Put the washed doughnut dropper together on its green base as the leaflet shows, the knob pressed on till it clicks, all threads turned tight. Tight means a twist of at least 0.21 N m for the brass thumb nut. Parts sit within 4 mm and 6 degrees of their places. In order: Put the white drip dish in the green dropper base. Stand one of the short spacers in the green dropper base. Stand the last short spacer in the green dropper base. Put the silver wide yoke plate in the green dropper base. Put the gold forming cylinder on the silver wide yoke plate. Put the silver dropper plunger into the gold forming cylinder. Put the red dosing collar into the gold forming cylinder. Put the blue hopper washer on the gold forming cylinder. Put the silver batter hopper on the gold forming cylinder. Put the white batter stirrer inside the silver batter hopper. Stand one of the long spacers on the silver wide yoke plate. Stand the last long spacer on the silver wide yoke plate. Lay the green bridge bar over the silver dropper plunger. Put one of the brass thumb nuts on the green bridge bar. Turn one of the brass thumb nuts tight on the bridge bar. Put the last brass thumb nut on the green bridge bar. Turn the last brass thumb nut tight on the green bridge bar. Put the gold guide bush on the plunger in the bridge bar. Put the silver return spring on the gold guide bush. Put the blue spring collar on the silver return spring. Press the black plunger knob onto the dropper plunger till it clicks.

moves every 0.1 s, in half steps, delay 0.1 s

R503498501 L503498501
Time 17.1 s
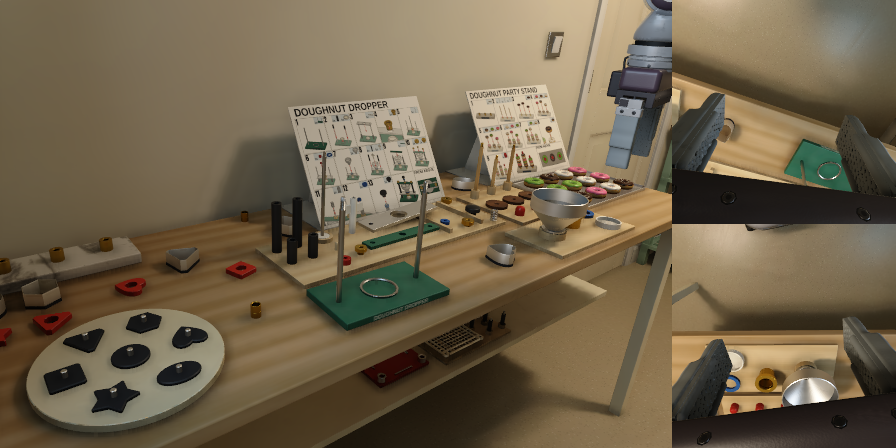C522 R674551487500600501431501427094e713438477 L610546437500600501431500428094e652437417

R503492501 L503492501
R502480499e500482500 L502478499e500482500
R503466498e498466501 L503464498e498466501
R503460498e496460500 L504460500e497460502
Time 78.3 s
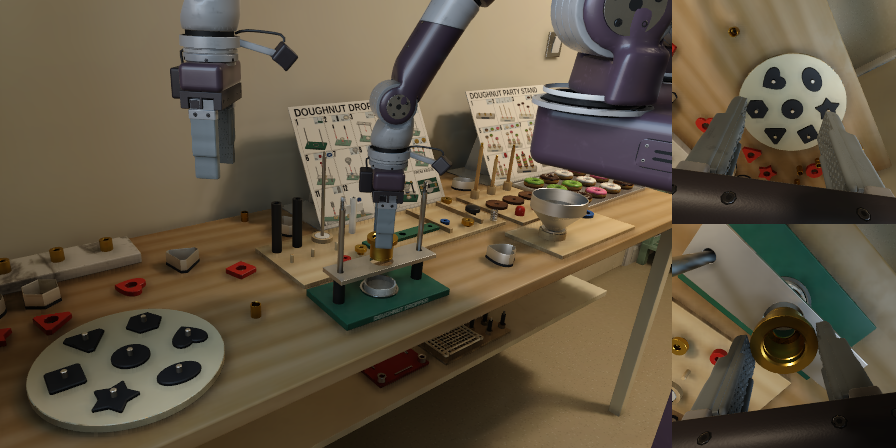C522 R522588454500600501497501400053e564476460 L462546410499600500493500400061e516444406

R504502500
R504506500
R504508500
R503506501
R503508501
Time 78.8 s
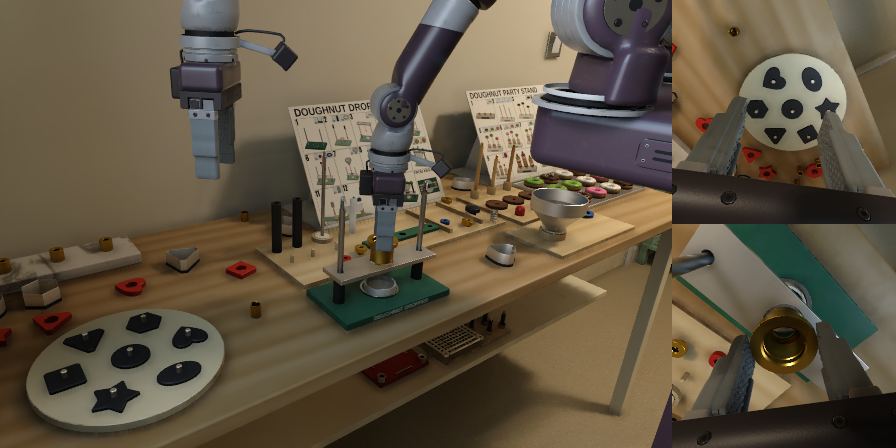C522 R523589454500600501497501400053e564477460 L462546410499600500493500400061e516444406

R503508501
R502508499
R502506499
R504508500
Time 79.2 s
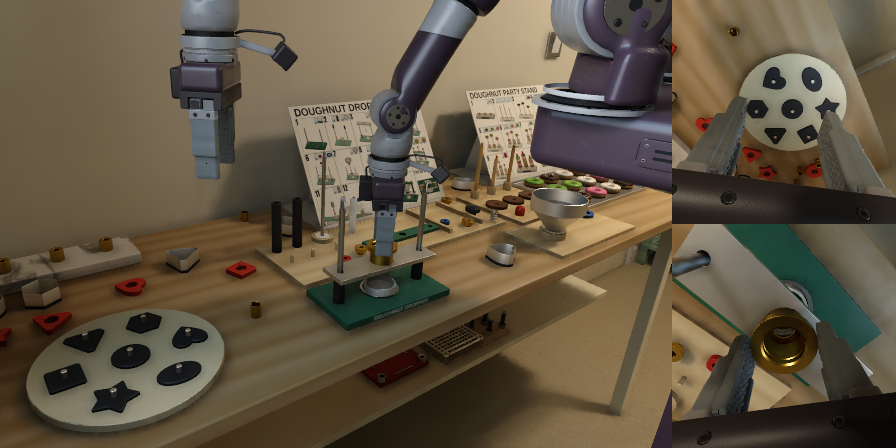C522 R522592454500600501497501400053e564480460 L462546410499600500493500400061e516444406

R503508501
R503508501
R503506501
R504506500
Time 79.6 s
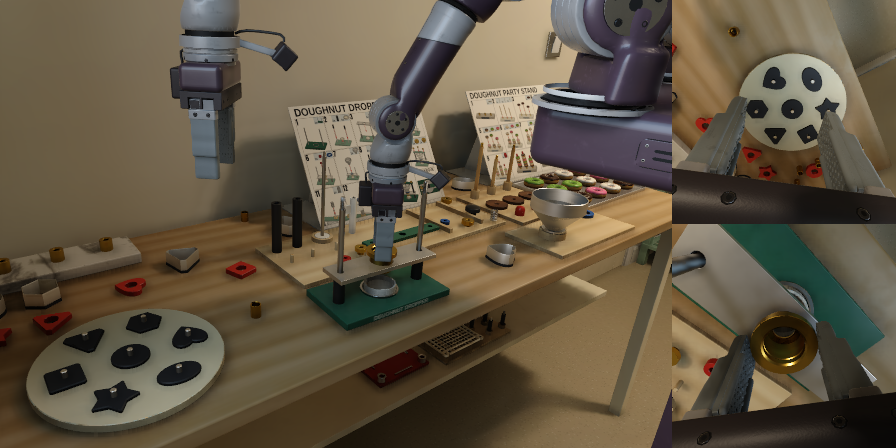C522 R522594454500600501497501400053e563482460 L462546410499600500493500400061e516444406

R504508500
R502508499
R502506499
R503502501
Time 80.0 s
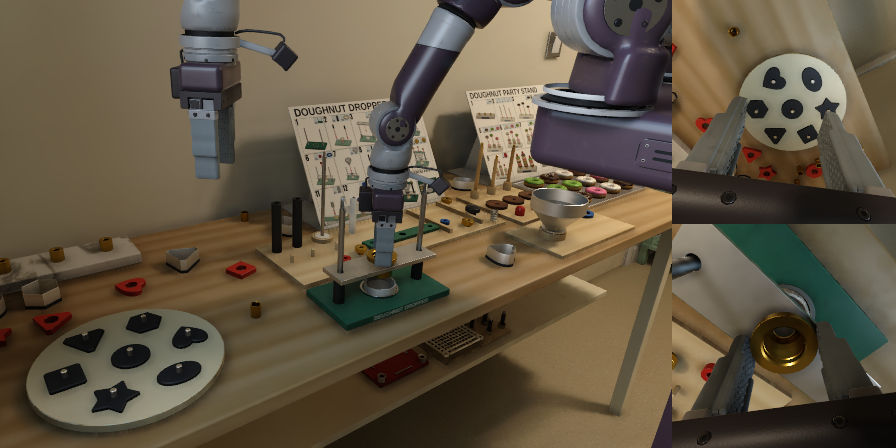C522 R523597454500600501497501400053e563484460 L462546410499600500493500400061e516444406

hold
hold
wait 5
R504496502
R504498502498500501513
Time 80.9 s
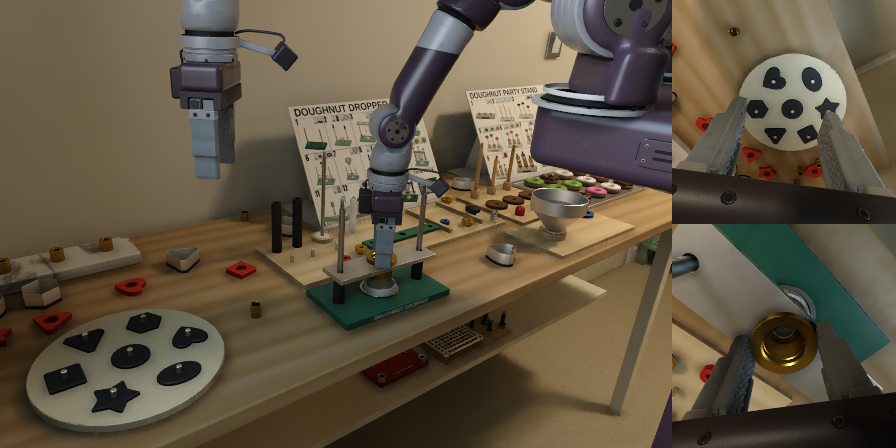C522 R523597454500600501497501400053e563484460 L462546410499600500493500400061e516444406

hold
hold
hold
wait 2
R504468502
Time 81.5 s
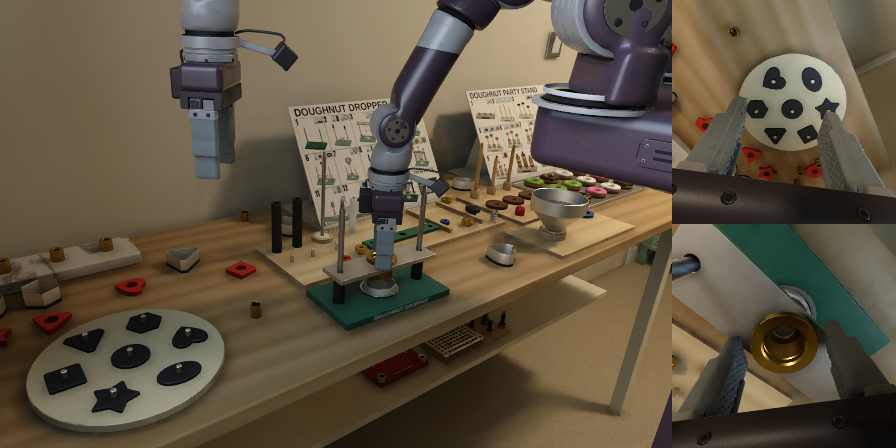C522 R523597454500600500497500400066e563484460 L462546410499600500493500400061e516444406

R505436504500500500497
R510410508500502500500
R513396513502504499500
R512388516502504499500
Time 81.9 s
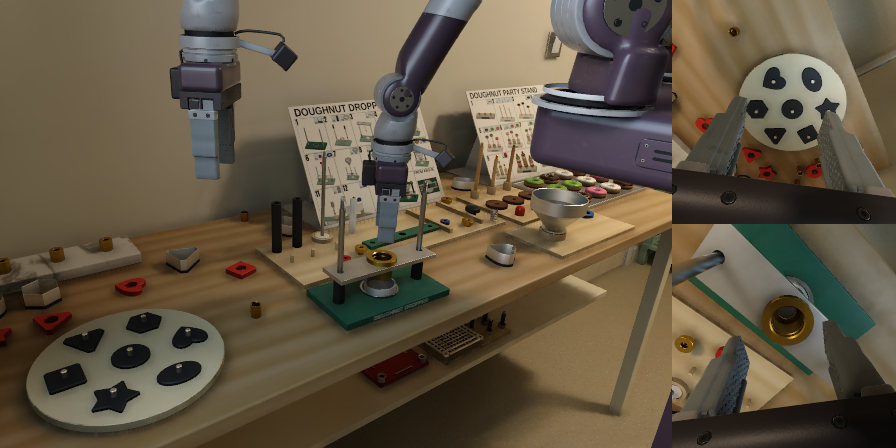C522 R524582456499600500496500400063e565473461 L462546410499600500493500400061e516444406

R512388516501504497500
R511394514
R510400513501502497497
R511412510499504498500
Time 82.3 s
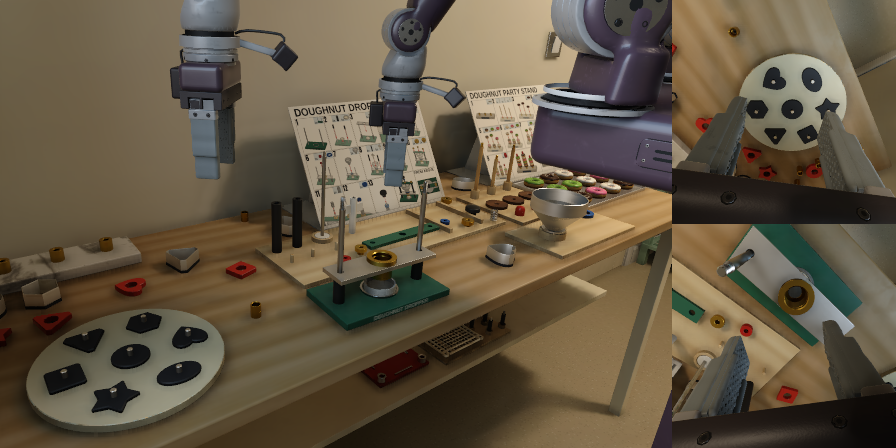C522 R526559459499600501494501400063e573454464 L462546410499600500493500400061e516444406

R508428509
R508448509
R506464506502502499500
R504482502
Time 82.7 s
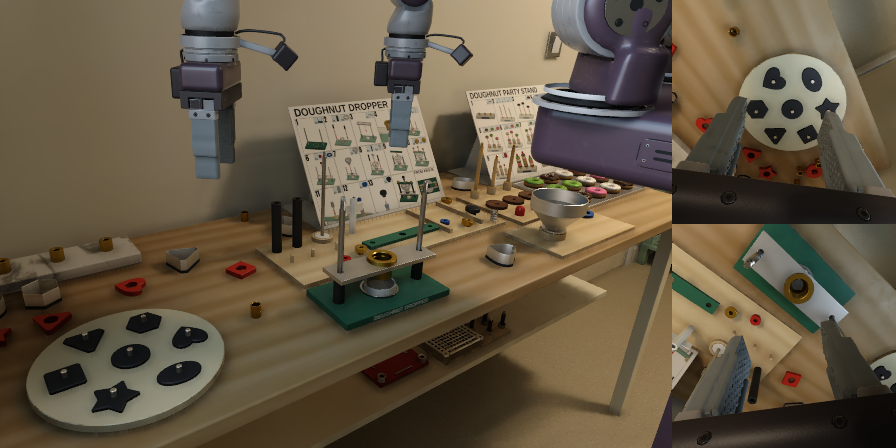C522 R527545461499600500492500400060e579444466 L462546410499600500493500400061e516444406

R504494500
hold
hold
hold
B497506497
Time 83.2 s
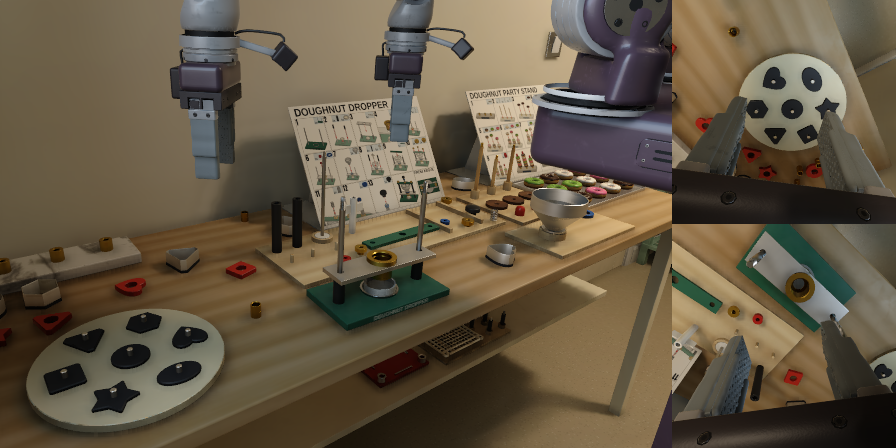C522 R527544461500600501492501400060e580443465 L462546410499600500493500400061e516444406

B491517492
B485529487
B480539483
B476547479
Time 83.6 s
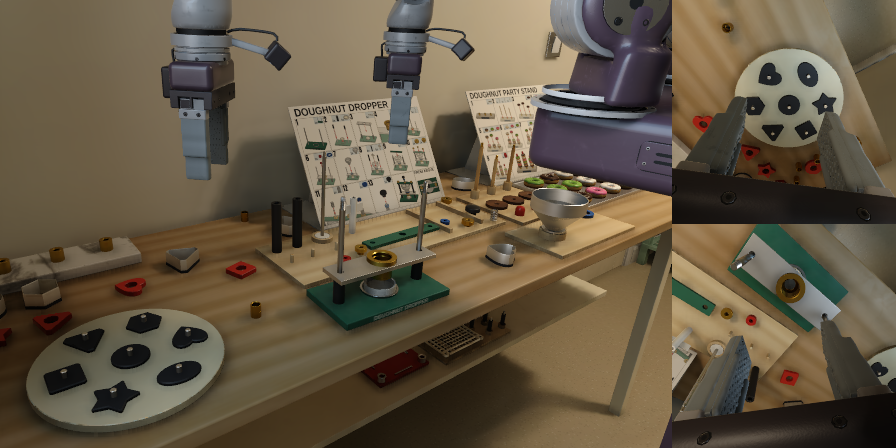C522 R526544455499600501489500401060e579443459 L459546406498600500490500401061e514444401

B474552477
B473554476
B473554476
B475551477
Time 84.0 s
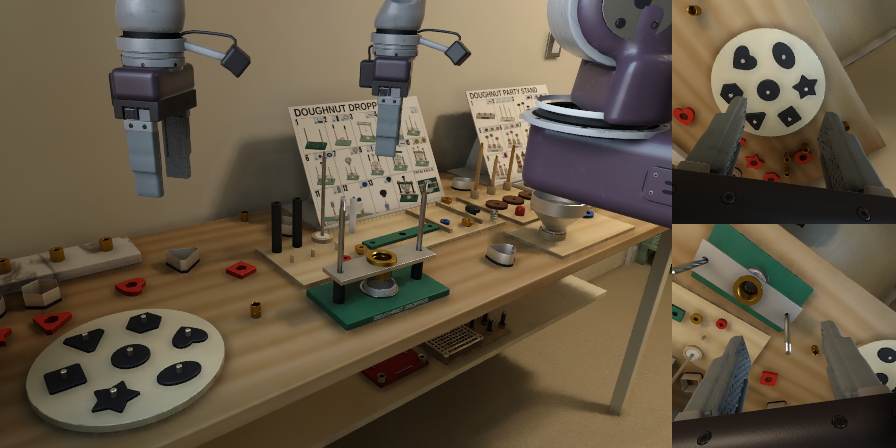C522 R520544436500600501482501402060e574443438 L450546391499600501483500401061e504444385

B478545479
B481537483
B486526488
B492515494
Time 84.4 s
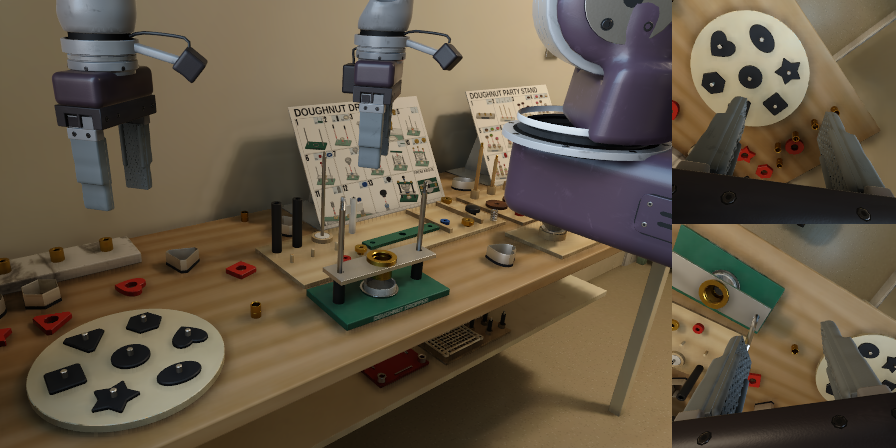C522 R514544422500600501476501403060e568443420 L442546381499600501477501403061e496444371

hold
hold
hold
hold
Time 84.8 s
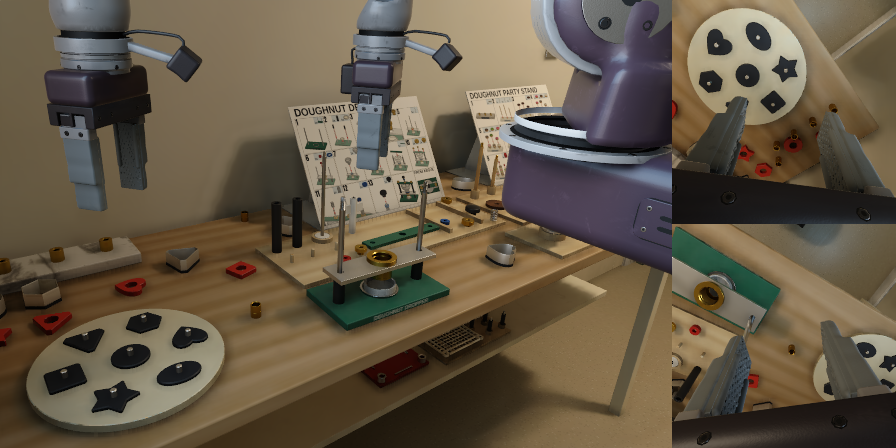C522 R514544421500600501475501403060e567443416 L441546381499600500476500403061e494444368

hold
hold
hold
hold
